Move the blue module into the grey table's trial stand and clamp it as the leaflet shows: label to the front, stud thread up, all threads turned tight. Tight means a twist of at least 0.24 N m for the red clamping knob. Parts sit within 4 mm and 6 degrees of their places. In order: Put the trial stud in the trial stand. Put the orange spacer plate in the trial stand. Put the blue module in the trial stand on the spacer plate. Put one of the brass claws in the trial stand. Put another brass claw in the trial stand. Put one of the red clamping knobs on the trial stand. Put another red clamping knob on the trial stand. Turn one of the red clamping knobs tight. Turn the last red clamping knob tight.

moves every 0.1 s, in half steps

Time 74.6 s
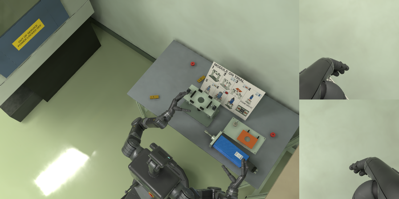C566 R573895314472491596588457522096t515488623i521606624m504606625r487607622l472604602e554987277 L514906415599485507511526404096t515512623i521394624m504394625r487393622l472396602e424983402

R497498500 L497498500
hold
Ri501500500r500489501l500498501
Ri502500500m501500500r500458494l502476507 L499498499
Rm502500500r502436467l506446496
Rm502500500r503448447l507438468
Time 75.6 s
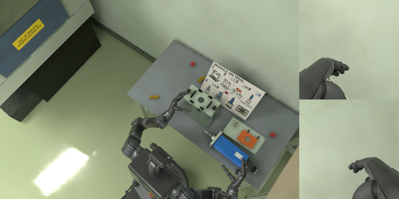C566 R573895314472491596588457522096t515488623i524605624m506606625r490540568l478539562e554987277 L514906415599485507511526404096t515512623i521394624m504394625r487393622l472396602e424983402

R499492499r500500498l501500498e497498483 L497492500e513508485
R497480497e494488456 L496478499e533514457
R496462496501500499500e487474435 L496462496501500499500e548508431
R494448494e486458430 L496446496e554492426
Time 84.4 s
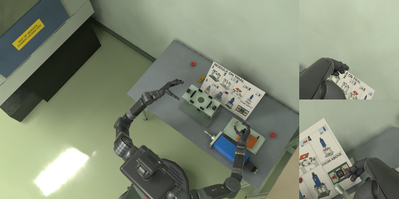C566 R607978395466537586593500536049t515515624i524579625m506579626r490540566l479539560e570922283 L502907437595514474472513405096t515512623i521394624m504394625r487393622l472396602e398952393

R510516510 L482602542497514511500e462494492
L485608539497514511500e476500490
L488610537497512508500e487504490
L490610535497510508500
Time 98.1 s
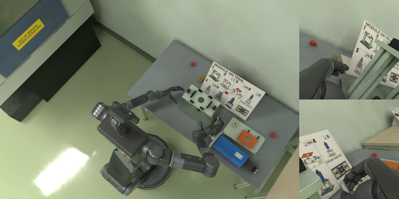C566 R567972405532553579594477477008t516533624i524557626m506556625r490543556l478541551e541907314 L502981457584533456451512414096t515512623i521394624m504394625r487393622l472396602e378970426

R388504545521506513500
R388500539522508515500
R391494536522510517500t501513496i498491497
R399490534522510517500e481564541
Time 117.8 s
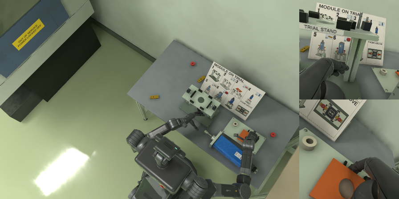C566 R624997374499600499563501578088t515496625i524601626m506599626r490540564l479540558e587939280 L538980403574562476457516411096t515512623i521394624m504394625r487393622l472396602e422973362

Rt501517502i499491502m500490500r500500497
Rt501517502i500491502m500489500r500500497l500500498
Rm500490500l500500498
Rr500500497l500500498
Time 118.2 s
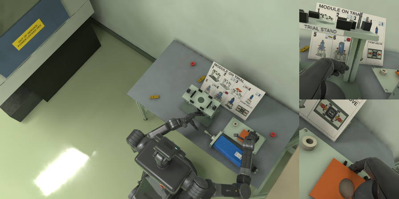C566 R624997374499600499563501578086t515497626i524600626m506598626r490540560l479540554e587939280 L538980403574562476457516411096t515512623i521394624m504394625r487393622l472396602e422973362

Rl500501498
hold
R497496500501498499500t500508501i500496501m500495500l500500499
R497494500501492499500t500499500i500499500m500499500r500500501l500499501
R496492499500484497500i500501500m500501500
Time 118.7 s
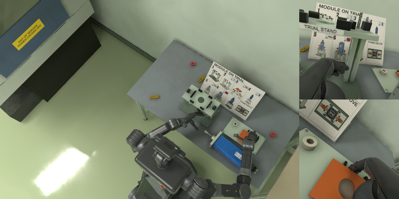C566 R623997374499600500561501579088t515496625i524600626m506598626r490540559l479540553e587939279 L538980403574562476457516411096t515512623i521394624m504394625r487393622l472396602e422973362

R494488500499474499500t500499500i500502500m500502500
R492484500499466499500t500499500i500503499m500503500
R492480500500460500500m500503500
R493480498500458500500m500503500r500500501l500500501
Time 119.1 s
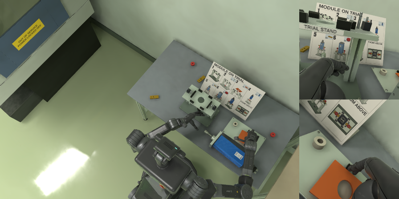C566 R622995374500600499544501590091t515494625i524600626m506601626r490540560l478539554e589936278 L538980403574562476457516411096t515512623i521394624m504394625r487393622l472396602e422973362

R493482498500460500500i500502499
R492482500499458499500t500498500i500504499m500503500r500500502l500500502
R490482498499458499500t500497499i500505499r500500503l501500503
R492482497500458500500t500496499r500501503l501500504
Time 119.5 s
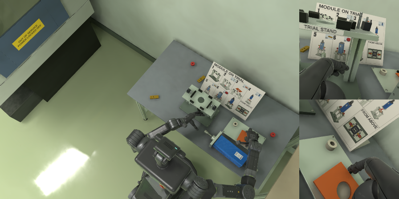C566 R621991373501600499517501598095t515492624i523601626m506604626r490540562l478539556e591933278 L538980403574562476457516411096t515512623i521394624m504394625r487393622l472396602e422973362

R492482497500460500500i500503499m500501499r500501503l501499502
R492482497500458500500r500500502l500500502
R492480500499458499500t500499500i500503499r500500502
R492482500499458499500m500501500
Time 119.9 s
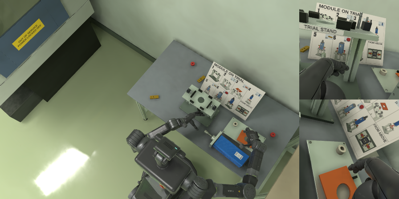C566 R620988373502600499490501599096t515489623i523603625m506605625r491540565l479539559e592931280 L538980403574562476457516411096t515512623i521394624m504394625r487393622l472396602e422973362

R492484500499460499500
R493488498500460500500
R494492500501458499500
R494498503501458499500
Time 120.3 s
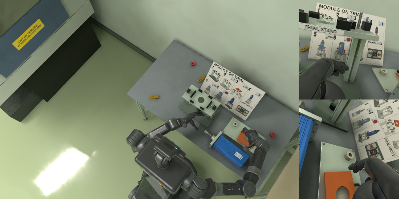C566 R619986372503600500463501593096t515489623i523604625m506606625r491541566l479539559e593930284 L538980403574562476457516411096t515512623i521394624m504394625r487393622l472396602e422973362

R494504503500458497500
R494506503499460499500
R496506504499458499500
R496506504499460499500
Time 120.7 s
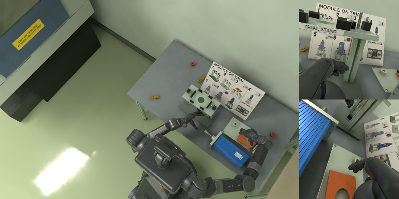C566 R618987373504600501439502579096t515489623i523604625m506606625r490541566l479539559e592930292 L538980403574562476457516411096t515512623i521394624m504394625r487393622l472396602e422973362

R496506504500462497500
R496506501500468500500
R496504501500476500500
R499500501500486500500
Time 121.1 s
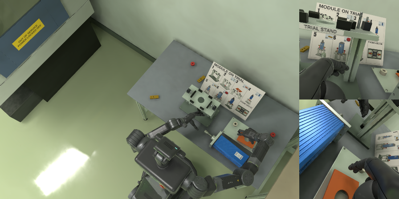C566 R618989373503600502423501564096t515489623i523604625m506606625r490541566l479539559e591929300 L538980403574562476457516411096t515512623i521394624m504394625r487393622l472396602e422973362

hold
hold
R497498500
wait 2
R500496500500506500500
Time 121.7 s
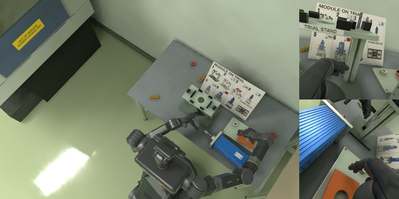C566 R618989374504600502422502562096t515489623i523604625m506606625r490541566l479539559e591928301 L538980403574562476457516411096t515512623i521394624m504394625r487393622l472396602e422973362

R500494500500512500500
R501492501500522500500e506500472
R501492501500532500500e509502461
R503492500500538500500e506504455
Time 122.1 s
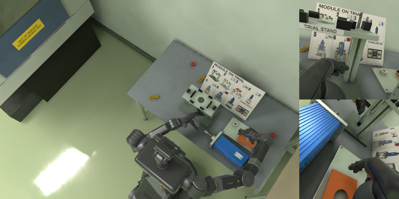C566 R619988374504600501430502572096t515489623i523604625m506606625r490541566l479539559e592929297 L538980403574562476457516411096t515512623i521394624m504394625r487393622l472396602e422973362

R503490500501542499500
R504488501501542499500
R504488501503542500500
R504488501501542501500
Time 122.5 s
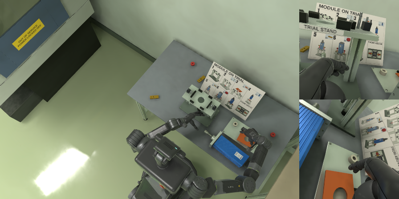C566 R620987374504600501453501588096t515489623i523604625m506606625r491541566l479539559e593930289 L538980403574562476457516411096t515512623i521394624m504394625r487393622l472396602e422973362

R504488501501542501500
R503490503500542500500
R504490501501542499500
R504490501501544499500
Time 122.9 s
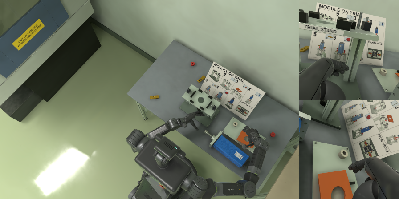C566 R621985374504600500479501598096t515489623i523604625m506606625r490541566l479539559e593930282 L538980403574562476457516411096t515512623i521394624m504394625r487393622l472396602e422973362

R504490501501542501500
R503488503501542501500
R503488503500542500500
R503490503500544500500
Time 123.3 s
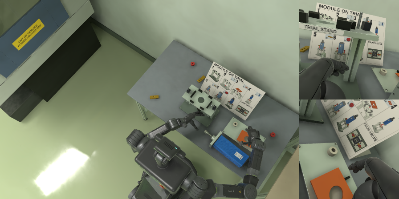C566 R622983374504600500507500600096t515489623i523604625m506606625r490541566l479539559e593929278 L538980403574562476457516411096t515512623i521394624m504394625r487393622l472396602e422973362

R504490501500544500500
R504490501501542499500e502496493
R504488501501542499500
R504488501501542501500
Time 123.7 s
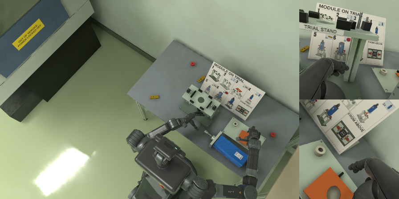C566 R623982374504600499535499594096t515489623i523604625m506606625r490541566l479539559e593929277 L538980403574562476457516411096t515512623i521394624m504394625r487393622l472396602e422973362

R503490503501544501500
R503490503500544500500
R503490503500542500500
R504494501500542500500
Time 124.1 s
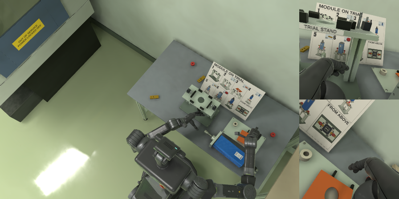C566 R624980375503600499560499580096t515489623i523604625m506606625r490541566l479539559e592931279 L538980403574562476457516411096t515512623i521394624m504394625r487393622l472396602e422973362

R503498503500542500500
R501504501500542500500
R503504503500542500500
R503508503500542500500
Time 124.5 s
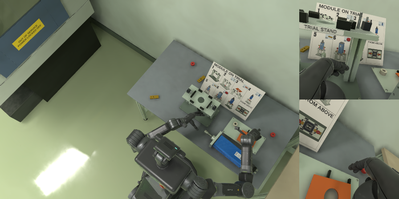C566 R625981375502600498580499560096t515489623i523604625m506606625r490541566l479539559e590934283 L538980403574562476457516411096t515512623i521394624m504394625r487393622l472396602e422973362

R503508503501542499500
R503508500501542499500
R503508500500542500500
R501508501500542500500
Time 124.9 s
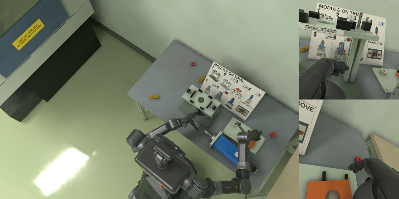C566 R626983375502600499594499535096t515489623i523604625m506606625r491541566l479539559e588938288 L538980403574562476457516411096t515512623i521394624m504394625r487393622l472396602e422973362

R503508503500542500500
R501508501500542500500
R503508500500542500500e489504541
R501508501500542500500
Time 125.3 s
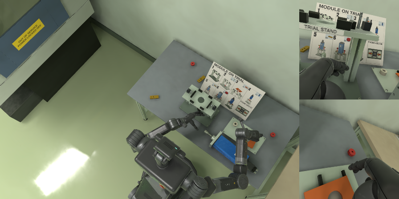C566 R626985375501600499600499507096t515489623i523604625m506606625r490541566l479539559e585940296 L538980403574562476457516411096t515512623i521394624m504394625r487393622l472396602e422973362

R504508501500542500500
R501508501500542500500
R503508500500542500500
R503508500500542500500
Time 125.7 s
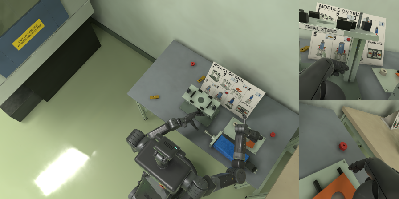C566 R627987375500600499598499479096t515489623i523604625m506606625r490541566l479539559e583941304 L538980403574562476457516411096t515512623i521394624m504394625r487393622l472396602e422973362

R503508500500542500500
R501506501501540499500
R501506501501538499500
R503506500500530500500
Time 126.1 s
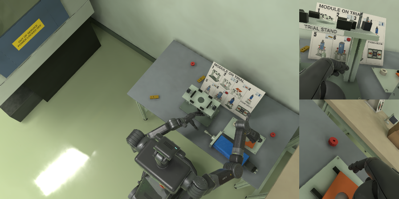C566 R628989375500600500588500453096t515489623i523604625m506606625r490541566l479539559e579940312 L538980403574562476457516411096t515512623i521394624m504394625r487393622l472396602e422973362

R501502501500520500500
R500500500500510500500
hold
hold
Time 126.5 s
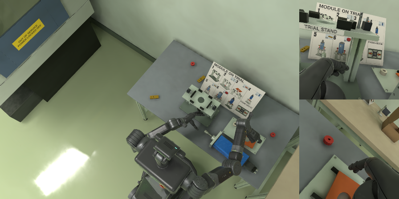C566 R629989376500600500584500445096t515489623i523604625m506606625r490541566l479539559e578940316 L538980403574562476457516411096t515512623i521394624m504394625r487393622l472396602e422973362

hold
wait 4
R500498497
hold
hold
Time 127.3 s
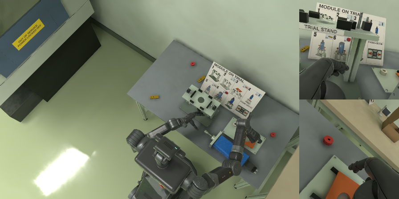C566 R629989375500600500584500445096t515489623i523604625m506606625r490541566l479539559e578940315 L538980403574562476457516411096t515512623i521394624m504394625r487393622l472396602e422973362

hold
R497496500500494500500
R497494500500488500500
R496492499500478500500
R496490496500470500500e518504461
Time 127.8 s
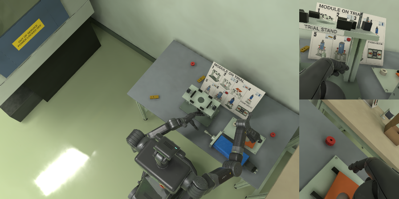C566 R628989375500600500587500451096t515489623i523604625m506606625r490541566l479539559e579940313 L538980404574562476457516411096t515512623i521394624m504394625r487393622l472396602e422973362

R493488496500464500500
R496486496500460500500
R494486497500458500500
R494488497500458500500
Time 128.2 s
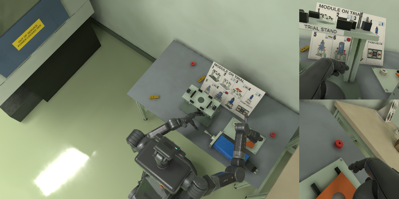C566 R628987375500600499597500475096t515489623i523604625m506606625r490541566l479539559e583941304 L538980403574562476457516411096t515512623i521394624m504394625r487393622l472396602e422973362

R493488498500460500500
R494488497500460500500
R494486497503460500500
R496488496503460500500
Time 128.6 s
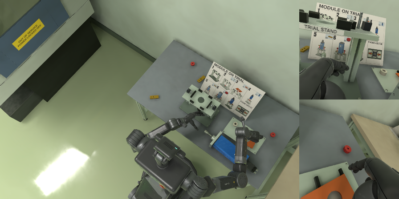C566 R627985374500600500600500502096t515489623i523604625m506606625r490541566l479539559e585940296 L538980403574562476457516411096t515512623i521394624m504394625r487393622l472396602e422973362

R494494497500458500500
R494496497500458500500e516486459
R493502498500458500500
R494506497500460500500
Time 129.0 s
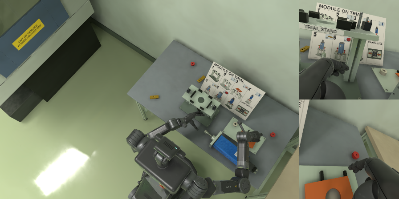C566 R626984374501600500596499530096t515489623i523604625m506606625r490541566l479539559e588938288 L538980403574562476457516411096t515512623i521394624m504394625r487393622l472396602e422973362

R494508497500460500500
R494508497500460500500
R494508497501458501500
R494508497501458501500
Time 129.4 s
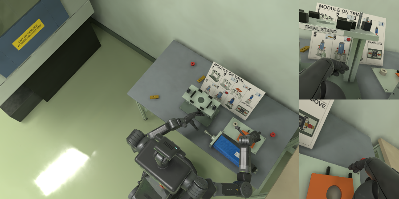C566 R625986373500600500584500554096t515489623i523604625m506606625r490541566l479539559e589937282 L538980403574562476457516411096t515512623i521394624m504394625r487393622l472396602e422973362

R494508497500460500500
R496508499500460500500
R496508499500462500500
R496506499500464500500
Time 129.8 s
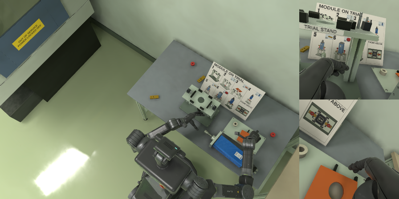C566 R624988373500600500566500575096t515489623i523604625m506606625r490541566l479539559e590935278 L538980403574562476457516411096t515512623i521394624m504394625r487393622l472396602e422973362

R494504500500472500500
R496502499500480500500
R497500500
hold
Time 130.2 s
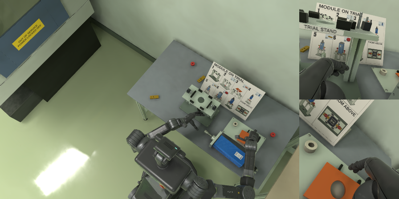C566 R624989372500600500555500584096t515489623i523604625m506606625r491541566l479539559e591933276 L538980403574562476457516411096t515512623i521394624m504394625r487393622l472396602e422973362

hold
R500506503
R501516504
R503528506499498501500
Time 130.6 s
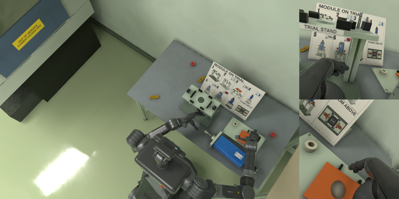C566 R624991373500600500555500584096t515489623i523604625m506606625r490541566l479539559e591934277 L538980403574562476457517411096t515512623i521394624m504394625r487393622l472396602e422973362

R503534503
R503530503
R500522500
hold
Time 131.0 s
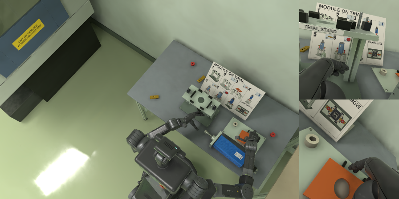C566 R625997373499600499554501584096t515489623i523604625m506606625r490541566l479539559e590936279 L538980403574562476457516411096t515512623i521394624m504394625r487393622l472396602e422973362

hold
R499498501
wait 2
Rt500509501i500494501m500494500
Rt500514501i500489501m500489500
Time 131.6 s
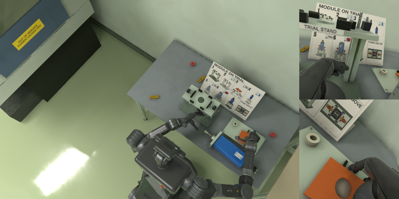C566 R625997373499600499554501584093t515493624i523600626m506603625r490541566l479539559e589936279 L538980403574562476457516411096t515512623i521394624m504394625r487393622l472396602e422973362

Ri500489500m500488500
Rt500503501i500501500m500500501
Rt501510503i500501501m500499501r500500498l500500498
Rt501518502i499495502m500495500r500500497
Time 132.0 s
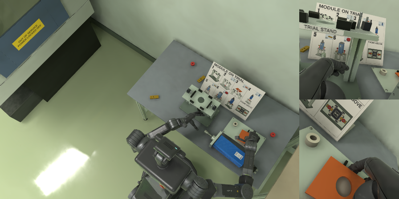C566 R625997373499600499554501584088t515497625i524601626m506599626r491541565l479539559e589936279 L538980403574562476457516411096t515512623i521394624m504394625r487393622l472396602e422973362

Rt501520502i499490502m500491500l501500497
Ri499489502r499500497
Rt500518501i500489502m500490500r499500497l501501498
Rl500500498
Rr500500497l500500498
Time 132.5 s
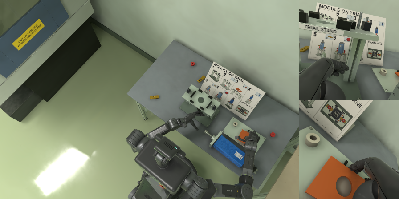C566 R625997373499600499554501584085t515498625i524599626m506598626r490541561l479540555e589936279 L538980403574562476457516411096t515512623i521394624m504394625r487393622l472396602e422973362

R497496500
R497488500r500501497l500501498e506490497
R497478500
R496460504
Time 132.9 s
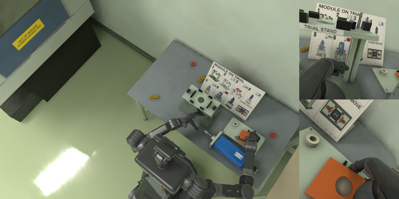C566 R625996373500600499554501584085t515498625i524599626m506597626r490541558l478540553e590935278 L538980403574562476457517411096t515512623i521394624m504394625r487393622l472396602e422973362

R487446510t501519501i499490502m500492500r500501498l500501498
R476428521501502499500
R461418532500502497500
R448412542
